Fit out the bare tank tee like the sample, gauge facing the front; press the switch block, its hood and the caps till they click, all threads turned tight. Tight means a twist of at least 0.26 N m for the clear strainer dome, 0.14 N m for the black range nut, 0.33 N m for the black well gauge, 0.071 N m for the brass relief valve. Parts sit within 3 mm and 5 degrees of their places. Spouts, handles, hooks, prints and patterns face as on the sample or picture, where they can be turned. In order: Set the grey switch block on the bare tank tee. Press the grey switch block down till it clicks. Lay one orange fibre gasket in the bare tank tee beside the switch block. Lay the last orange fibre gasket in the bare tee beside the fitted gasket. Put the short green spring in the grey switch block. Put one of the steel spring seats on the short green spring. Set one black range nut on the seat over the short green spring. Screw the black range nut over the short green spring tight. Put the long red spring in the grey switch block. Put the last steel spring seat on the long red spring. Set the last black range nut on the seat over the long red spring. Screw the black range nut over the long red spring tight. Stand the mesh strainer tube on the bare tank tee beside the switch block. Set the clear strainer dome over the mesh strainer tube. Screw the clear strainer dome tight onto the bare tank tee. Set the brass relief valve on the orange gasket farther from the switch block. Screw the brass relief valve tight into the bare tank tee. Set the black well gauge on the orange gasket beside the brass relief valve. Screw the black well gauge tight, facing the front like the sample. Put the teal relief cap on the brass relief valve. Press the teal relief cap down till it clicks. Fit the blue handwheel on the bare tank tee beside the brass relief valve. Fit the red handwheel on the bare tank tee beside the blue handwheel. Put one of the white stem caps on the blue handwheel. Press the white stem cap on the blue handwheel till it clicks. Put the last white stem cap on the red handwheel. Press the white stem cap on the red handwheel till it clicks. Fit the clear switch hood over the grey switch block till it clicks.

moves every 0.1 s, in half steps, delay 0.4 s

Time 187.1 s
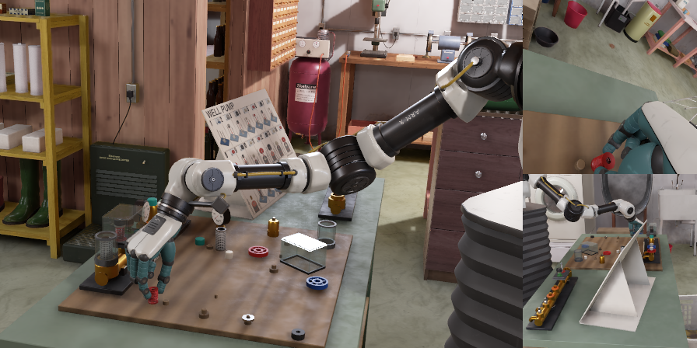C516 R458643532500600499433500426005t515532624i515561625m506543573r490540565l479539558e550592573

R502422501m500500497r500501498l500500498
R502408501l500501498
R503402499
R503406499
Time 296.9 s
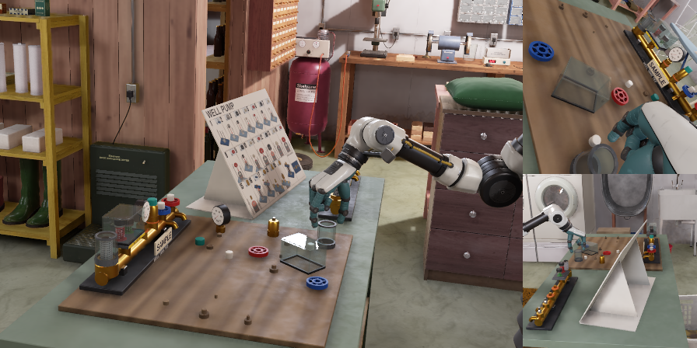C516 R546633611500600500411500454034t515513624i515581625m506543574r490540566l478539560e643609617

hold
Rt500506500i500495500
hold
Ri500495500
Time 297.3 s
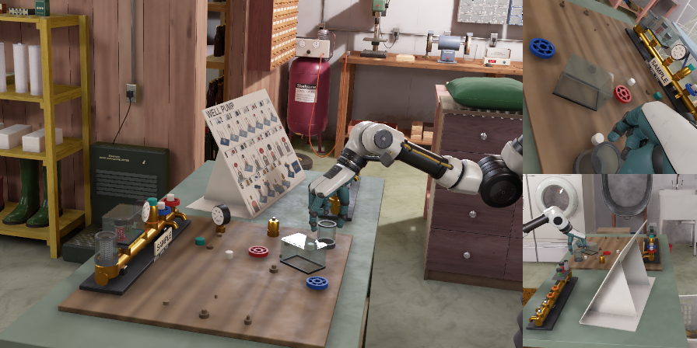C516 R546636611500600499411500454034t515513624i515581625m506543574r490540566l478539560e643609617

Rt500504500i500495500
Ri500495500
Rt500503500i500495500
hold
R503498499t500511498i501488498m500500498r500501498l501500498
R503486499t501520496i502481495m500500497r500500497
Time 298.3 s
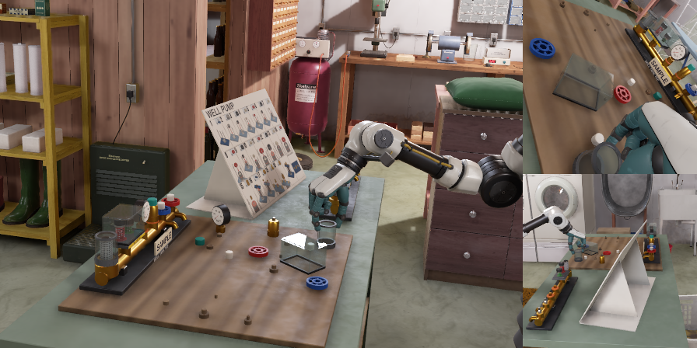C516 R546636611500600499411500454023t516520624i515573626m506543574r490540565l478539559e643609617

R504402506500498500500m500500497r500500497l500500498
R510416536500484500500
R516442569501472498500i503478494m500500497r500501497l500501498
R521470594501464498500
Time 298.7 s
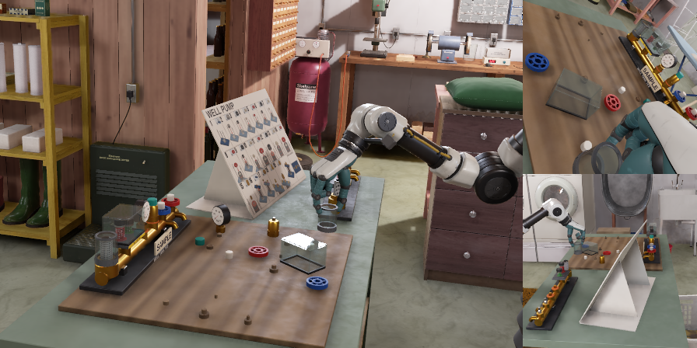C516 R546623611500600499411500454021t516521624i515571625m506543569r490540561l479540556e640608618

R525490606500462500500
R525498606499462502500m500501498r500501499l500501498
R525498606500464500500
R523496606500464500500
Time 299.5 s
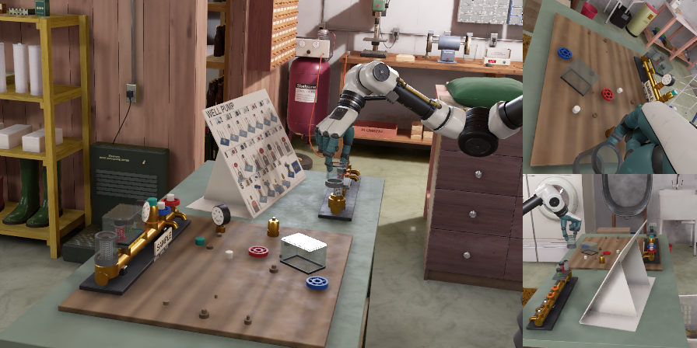C516 R552607642500600500435500424022t515521624i516571625m506544564r490542557l478541551e640588651

R515500560502476501500
R509500531
hold
R505500498
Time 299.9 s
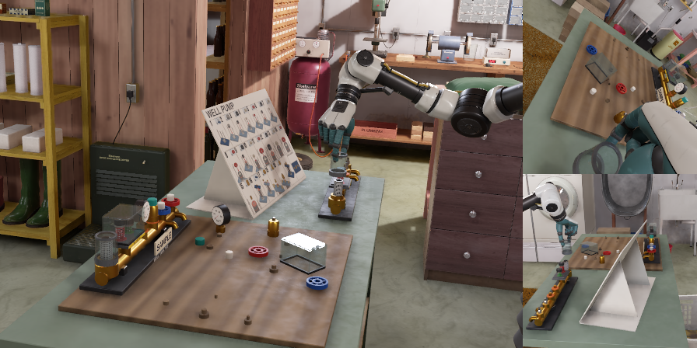C516 R557607663500600500455500411022t515521624i516571625m506545563r490542556l478542551e638577657

hold
hold
R503514497500500500500
R504526495
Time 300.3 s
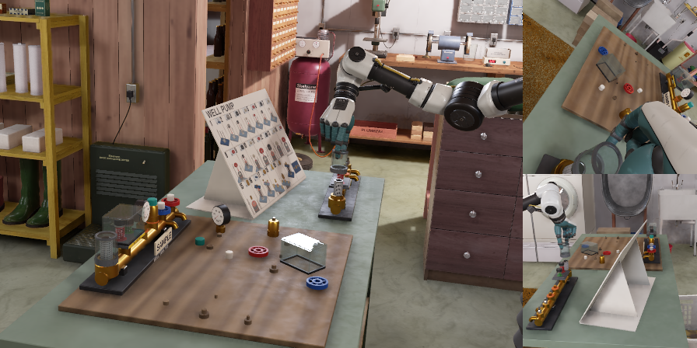C516 R558607670500600500463500407022t515521624i516571625m506545563r490542556l478542551e633573656

R504522495
hold
R503502497500498500500
hold
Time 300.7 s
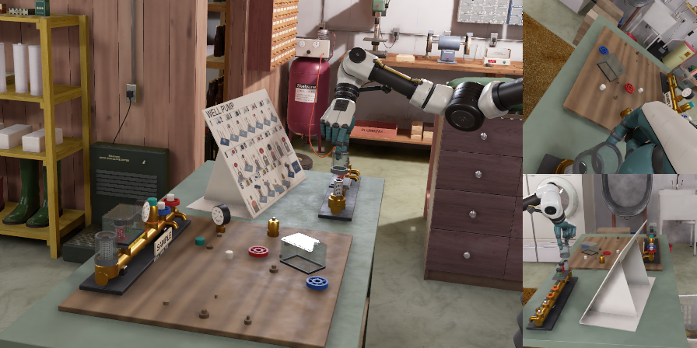C516 R558608669500600500463500407022t515521624i516571625m506545563r490542556l478542551e634574657

R503500497500500500500
Rt503524494r500501500
hold
R501504498
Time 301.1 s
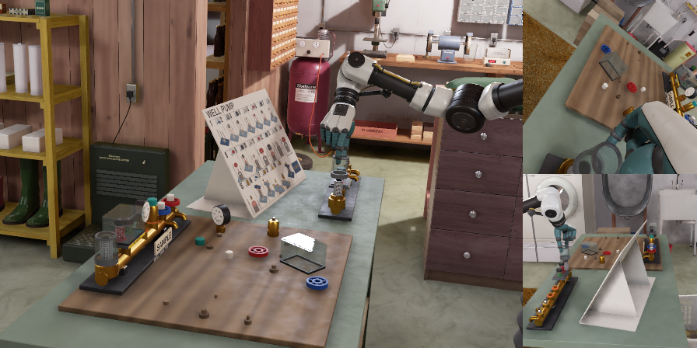C516 R559611669500600500463500407022t515521624i516571625m506545563r490542556l478542551e634574656

R501508498500502500500
R501510496
R503510497
R503512497
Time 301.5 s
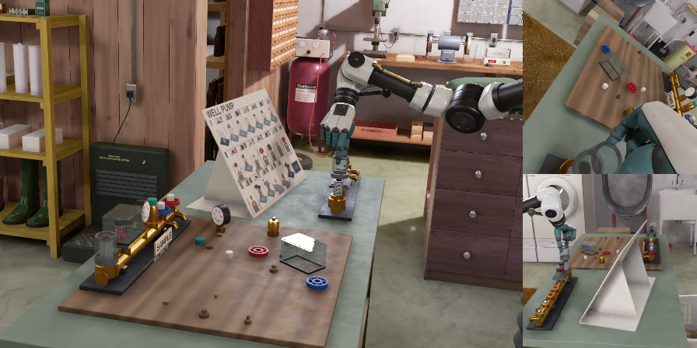C516 R559611669500600500463500407022t516521624i516571625m506545563r490543556l478542551e634574656

R503512497
R503512497
R503512499
R503512499
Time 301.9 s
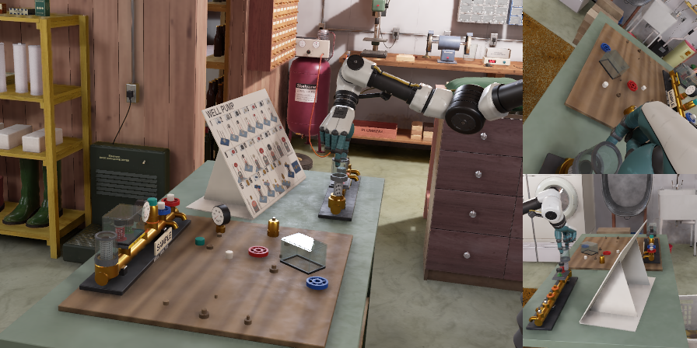C516 R558612669500600500462500407022t517521624i516571625m506545563r490543556l478542551e634575656

R501512498
R503512497
R503510497
R503510497
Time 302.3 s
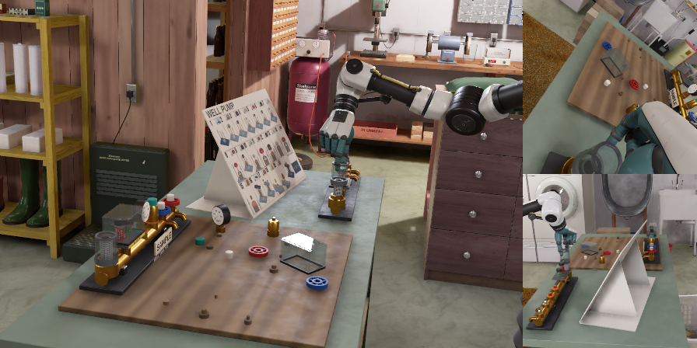C516 R558615669500600500462500407022t517521624i516571625m506545563r490543556l478542551e634576655

R503512499
R503512499
R503512499
R501512496t501524494
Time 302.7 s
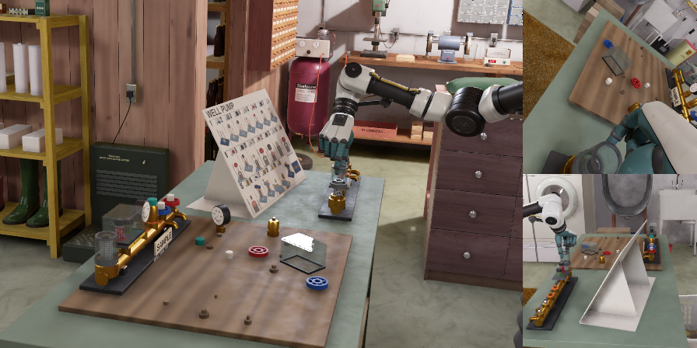C516 R558618669500600500462500407022t517521624i516571625m506545563r490543556l478542551e634576655

R503512497
R503510497
R503512497
R503512497
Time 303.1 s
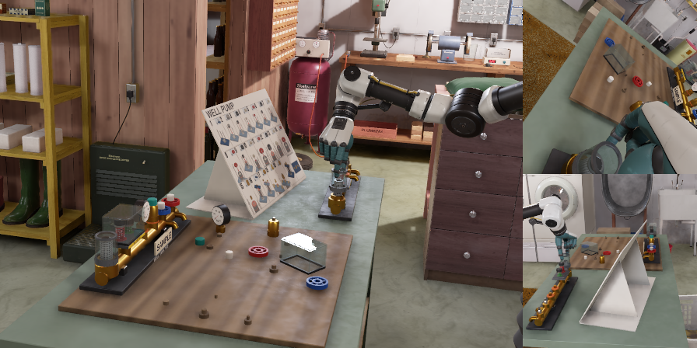C516 R558620669500600500462500407022t517521624i516571625m506545563r490543556l478542551e633577654

R503512499
R503512499
R501510496
R503508497
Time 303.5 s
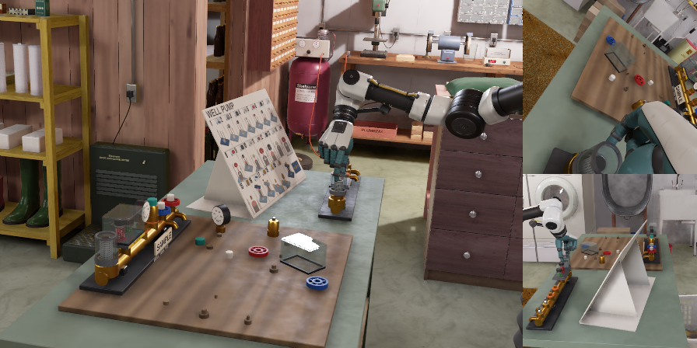C516 R558622669500600500462500407022t516521624i516572625m506545563r490543556l478542551e633577654

R503500499
hold
hold
hold
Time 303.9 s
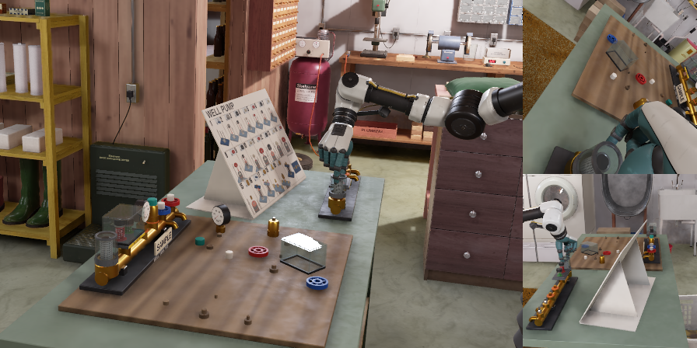C516 R558624669500600500462500407022t516521624i515572625m506545563r490543556l478542551e633578653

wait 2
R503502499500534500500t501527491i503472491
R503502499500566500500t502538485i505463484
R504500500502582501500t502540484i506461483
R503500499499584502500
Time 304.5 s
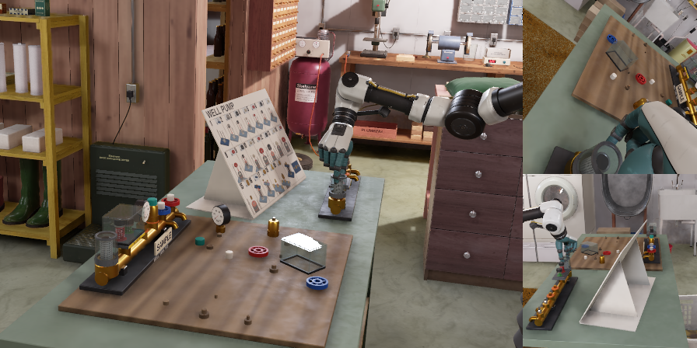C516 R558624669500600500462500407022t516522624i515572625m506545563r490543556l478542551e633578653

R503502499499584502500
R501502496500584500500
R501500496500584500500
R501500498499584502500
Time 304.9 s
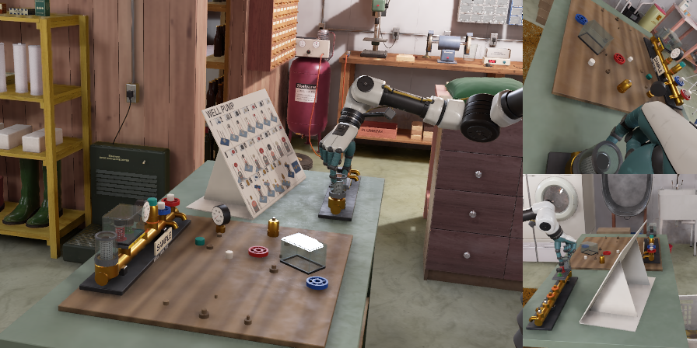C516 R558624669501600500432501427021t515523624i516572625m506545563r490543556l478542551e647581660

R501502498502590501500
R501502498502596501500t506538484
R501502498502602501500
R500502500500608500500
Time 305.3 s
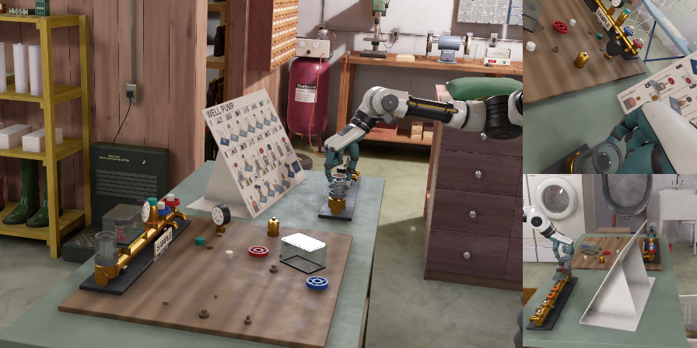C516 R559624669501600500403501475021t514523624i516572625m506545563r490543556l478542551e661581666

R500502500500614500500
R501500498501618498500
R501500498501618498500
R501502498501618498500
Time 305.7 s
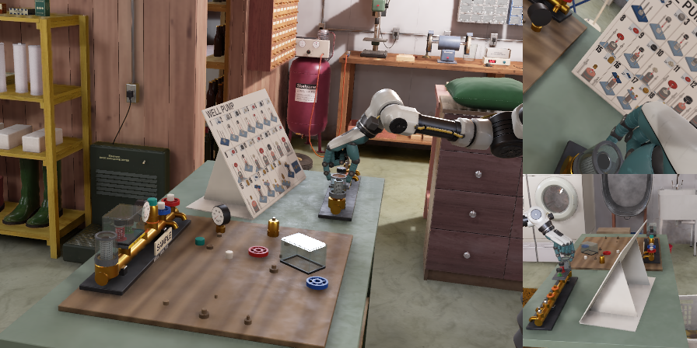C516 R558624669500600500405500531021t515523624i516572625m506545563r490543556l478542551e661593657

R503500499501618498500
R503500499501618498500
R503500499501596498500
R503500499501552498500
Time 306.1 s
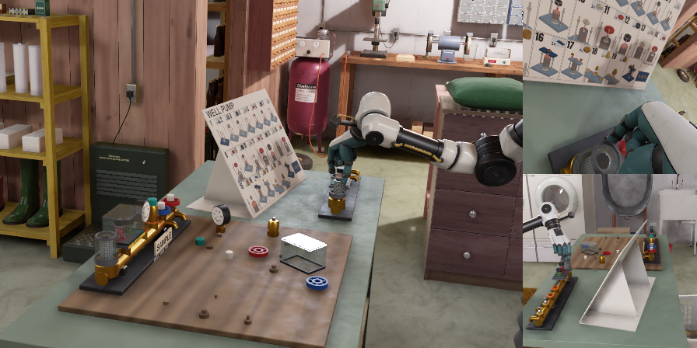C516 R558624669499600499464501593021t517522624i516572625m506545563r490543556l478542551e644603635

hold
hold
hold
Rt501523494i503477494
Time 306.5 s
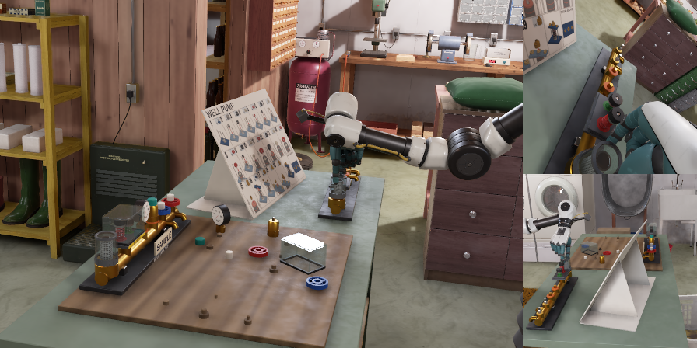C516 R558624669500600500540500592021t517522624i516572625m506545563r490543556l478542551e624594623

R503500499501498503500t500502500i500498500
R503500499501492503500t500498500i500502500
R503502499499478502500t500496500i500504500
R502502501500444500500t499492500i500507500m500499502r500499502l500499501
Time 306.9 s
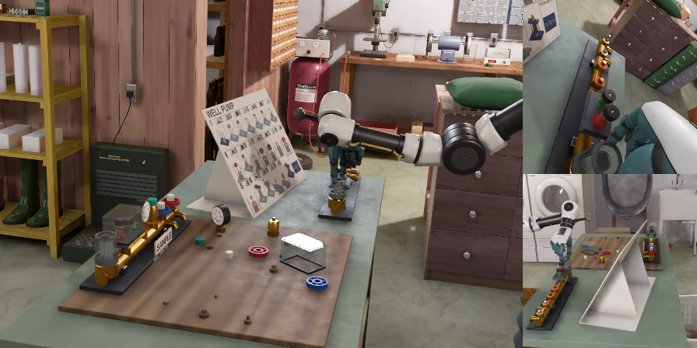C516 R558624669500600500546500589021t517522624i516572625m506545563r490543556l478542551e622592622

R502502501500410500500t498493500m500499506r500497503l500499504
R503500499500392500500t498497500i499502500r500499503l500499503
R503498497500388500500t499501500i500499500m500500506r500499506l501499505
R501498496500386500500m500500506
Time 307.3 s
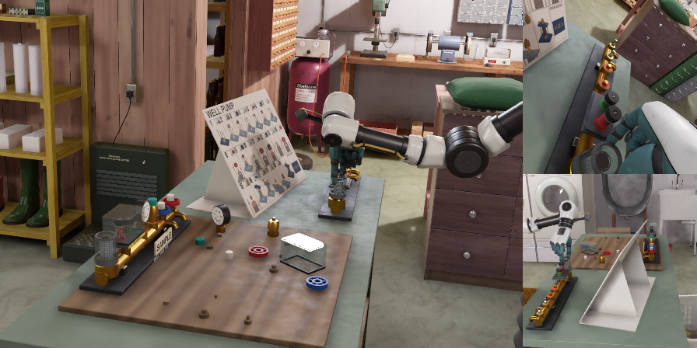C516 R558624669499600500541500591025t517519624i515574626m506545563r490543556l478542551e624594623

R501500498499384502500r500500504l500500503
R499500497499386502500r500500502l500500502
R500500496499388502500m500500501r500500502
R500500496497392501500l501500501
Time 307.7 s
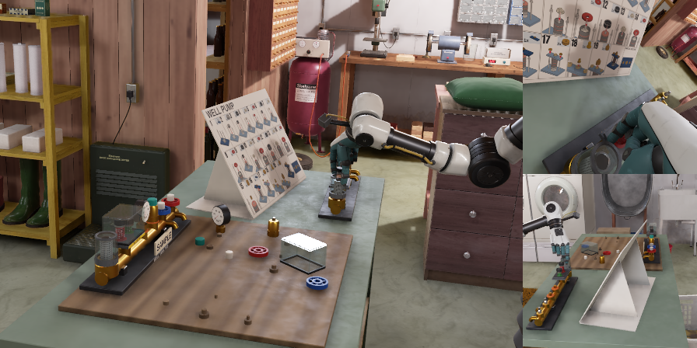C516 R559624670500600500464500593032t515514624i515579626m506544570r490541562l478540556e641602632

R501500496497400501500l501500501
R500500500497410501500
R498500499497416501500r500499501l500499501
R497500501498418499500
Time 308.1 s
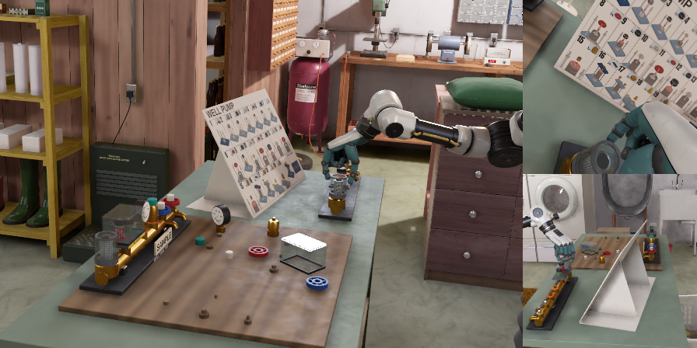C516 R559624669500600500408500540031t516515624i515578626m506544574r490541565l478540558e659595654

R499500502500418500500
R499500502499418502500
R500500500499416502500
R499500497500416500500
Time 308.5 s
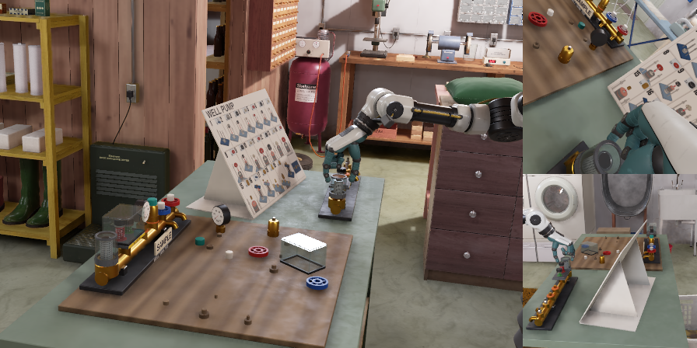C516 R559624669501600500401501485031t516515624i515578626m506544574r490541566l479539559e662582665

R500500496500418500500
R500500494500430500500
R502500494500458500500
hold
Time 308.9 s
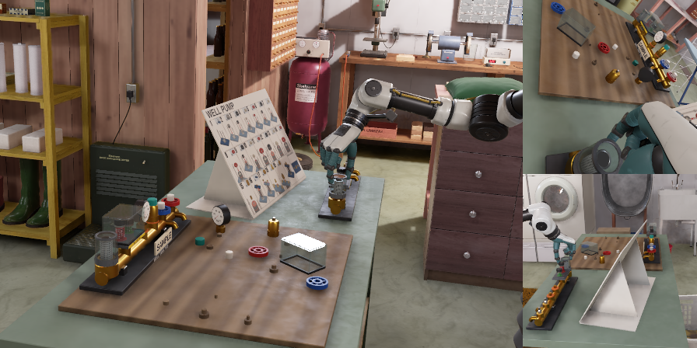C516 R559624670501600500425500434031t516515624i515578626m506544574r490540566l478539560e650581662

hold
hold
hold
hold
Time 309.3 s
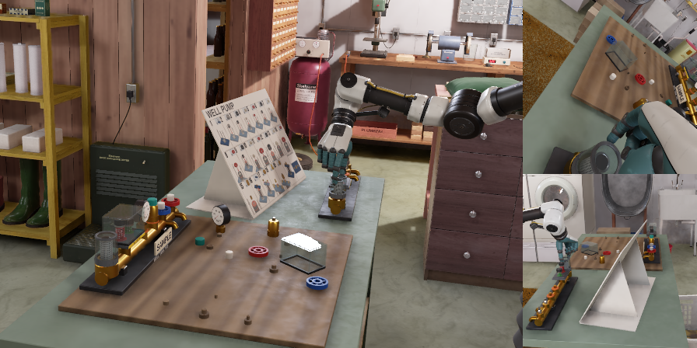C516 R558624669500600499462499407031t516515624i515578626m506544574r490540566l478539560e632577653

R501500496t500505500i500494500
hold
Ri500494500
Rt499504500i499494500
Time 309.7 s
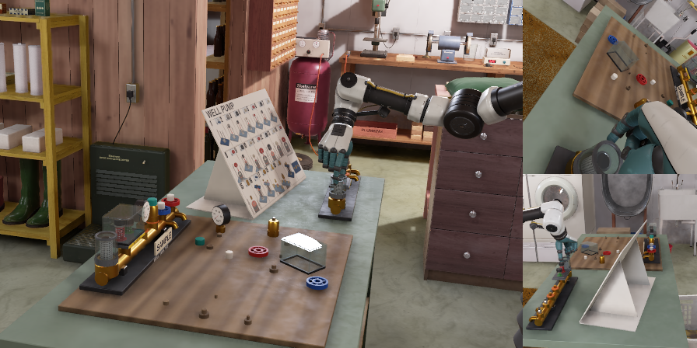C516 R558624669501600499463500407031t516515624i515578626m506544574r490540566l478539560e632577652

Rt499504500i499499500
R503500499500506500500t500501499i500497499
R502500501502534501500t501515497i502482496m500500499r500501498l501501499
R502500501502564501500t503530491i505468489m500500497r500500497l501500497
R504500500500580500500t504539485i507459482r500500497
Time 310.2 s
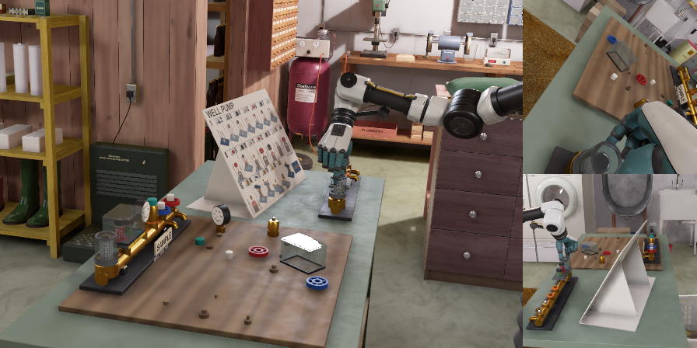C516 R558624669501600499463500407024t515519625i515573626m506544574r490540566l478539560e632577652

R504500500500582500500m500500497r500500497l501500497
R503500497500584500500t505538485i506459481m500500497r500500497l501501497
R501500496499586502500m500500497r500500497
R501498496499584502500t504537485i507459482m500500497r500500497l500500498
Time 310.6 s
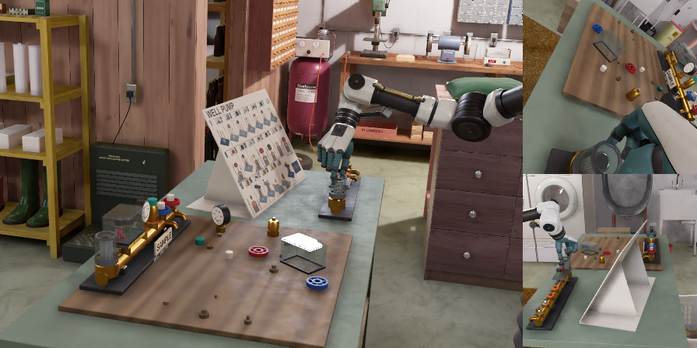C516 R558624669501600500444501417021t515522624i515572626m506544573r490540565l479539559e641580657

R501498496499582502500m500500497r500501497l500500498
R501500496502588501500
R501500496502594501500m500500497r500501498l500501498
R500500496502600501500
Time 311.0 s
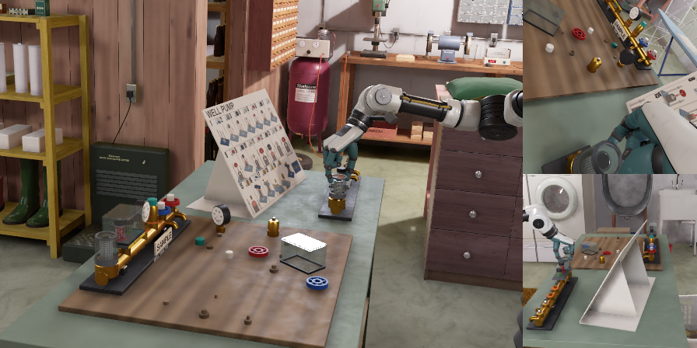C516 R558624669501600499408501461020t515523624i515572625m506544569r490540561l479540555e658581665

R499500497500606500500
R501500498500616500500m500501498r500501499l500501499
R501500498502618501500
R501500498503620499500
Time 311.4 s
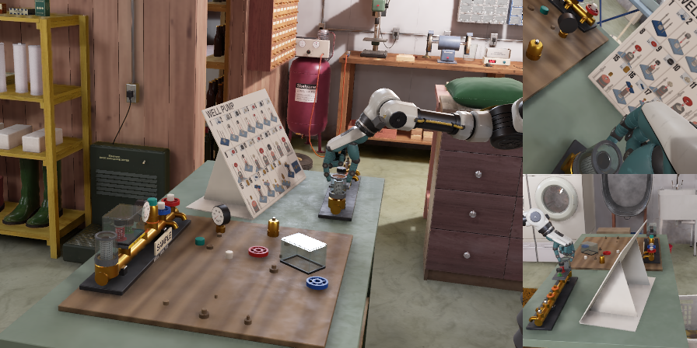C516 R558624669500600499401501512020t515523624i516572626m506544566r490541558l479540553e662588661

R499500497501618498500t505538485r499501499
R499500497501618498500
R501500498501618498500
R501498498503604499500
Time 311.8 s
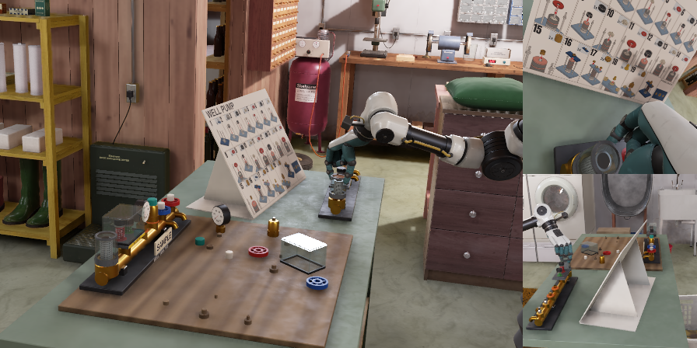C516 R559624669499600499435501576020t515523624i516572626m506544563r490541557l478541551e650602641

R501498498503564499500
hold
hold
Rt507538485
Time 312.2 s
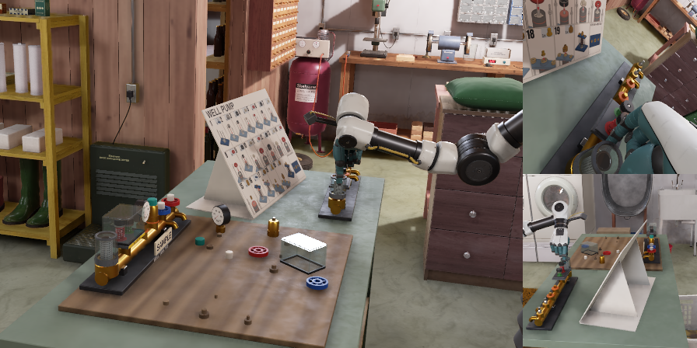C516 R558625669499600499521501598021t514522624i516571625m506545562r490542556l478541551e630598625

Rt506535488i505463485
Rt503517496i502482495
R501498498498500499500t499500500i500501500
R501498498498494499500t499498500i500503500
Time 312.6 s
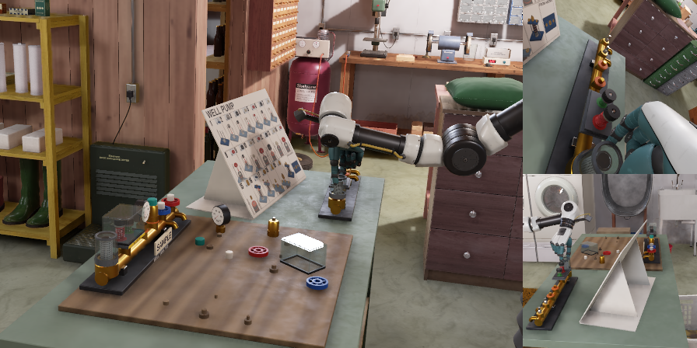C516 R558625669499600500547500588020t514523624i516571625m506545562r490542556l478541551e623593622

R503498499500486500500t500496500i500504500
R503500499500456500500t501492500i500507500m500499504r500498502l500499502
R503502499500420500500i500505500m500498507r500498506l501497503
R503502499500394500500t501497500i500502500m500498508r500500505l501498505
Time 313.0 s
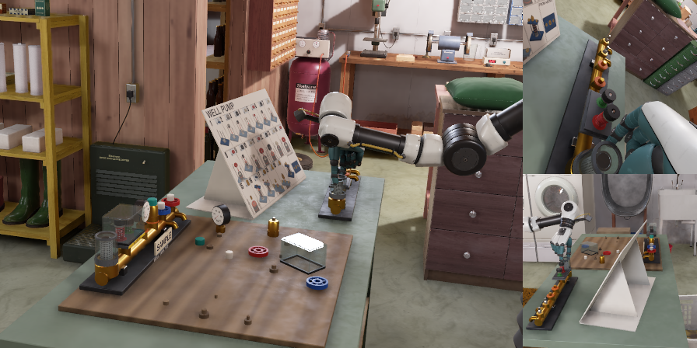C516 R558624669500600500547500588022t514521624i516572626m506545562r490542556l478541551e623592622

R504500500500386500500m500500506r500500503
R503500497500386500500t501502500m500501505r500500502l500500502
R501500496500388500500r500500502l500500502
R500500496499384502500t500501500r500500502
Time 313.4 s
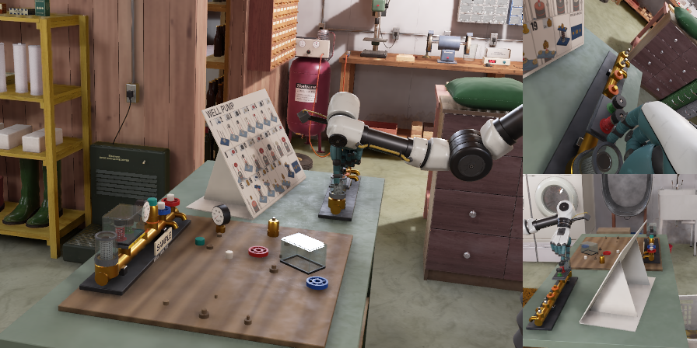C516 R558624669500600499519501598032t514514624i516579626m506544566r490541558l478540553e630598625

R500500496499386502500m500500501r500500502l501500502
R501500496499392502500r500500502
R501500498497398501500l500500502
R501500498497406501500r500500501
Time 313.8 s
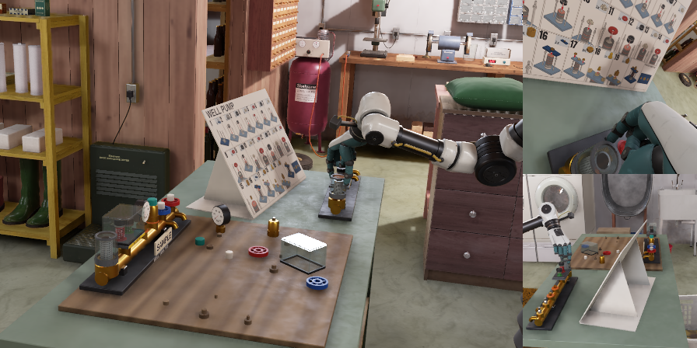C516 R559624670501600500444501583031t515515624i516579626m506544573r490541563l478539557e649602640

R498500499497412501500r500499501l500500501
R497500501498418499500
R497500501500418500500
R500500500500416500500
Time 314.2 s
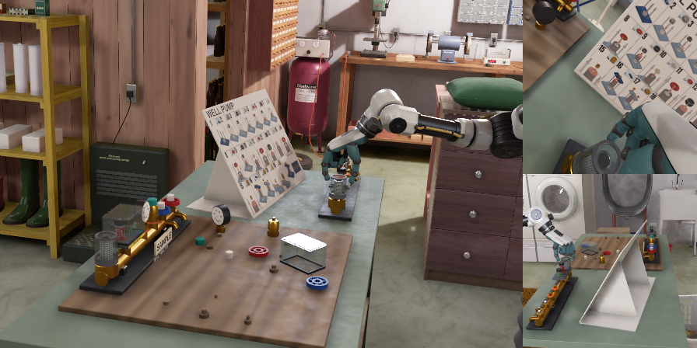C516 R559624669501600501402501520031t515515624i516579626m506544574r490541565l479539559e662589660

R500500500500416500500
R501500498500416500500
R501502498500416500500
R501502496500422500500
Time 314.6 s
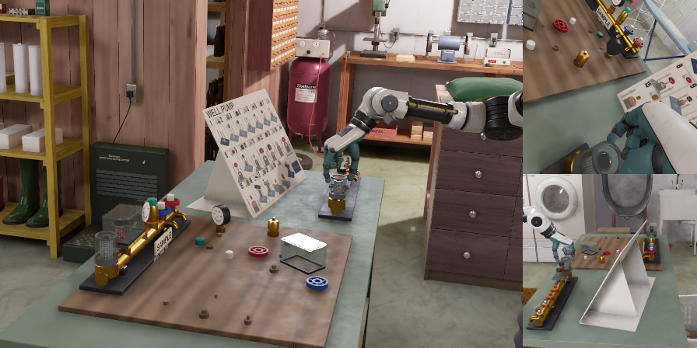C516 R559624669501600501405501469031t515515624i516579626m506544574r490540566l478539560e658581665

R500500494500450500500
R502498494500480500500
hold
hold
